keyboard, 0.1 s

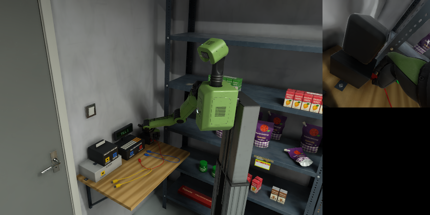R -50 1006 1767, 1 100 5, 57 -5 82, 9, tips 13 35 124, 21 62 127, 4 57 126, -13 51 123. Base. Camera 1057, 0 38 93, 100 -1 0

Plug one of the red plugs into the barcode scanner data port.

> x9
